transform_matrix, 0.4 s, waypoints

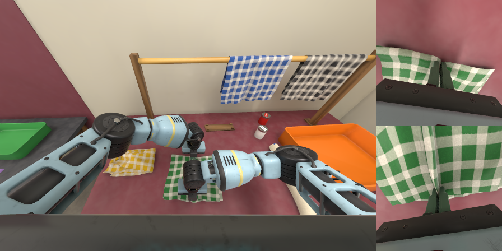R 296 -14 815, 0 1 -100, 2 -100 -1, 4. L 481 -26 814, -1 -1 -100, 0 -100 1, 5. Base. Head 0 45. Camera 114 0 1431, 71 0 -70, 0 -100 0
right matrix: 1.000 0.024 -0.005 0.296 0.024 -1.000 0.013 -0.014 -0.004 -0.013 -1.000 0.815; gripper: 0.004
left matrix: 1.000 0.002 -0.007 0.481 0.002 -1.000 -0.006 -0.026 -0.007 0.006 -1.000 0.814; gripper: 0.005
base: 0.000 0.000 0.000
head: 0.001 0.782

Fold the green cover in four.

right matrix: 1.000 0.020 -0.003 0.296 0.021 -1.000 0.011 -0.015 -0.003 -0.011 -1.000 0.824; gripper: 0.000
left matrix: 1.000 0.007 -0.010 0.481 0.007 -1.000 -0.001 -0.026 -0.010 0.001 -1.000 0.823; gripper: 0.007
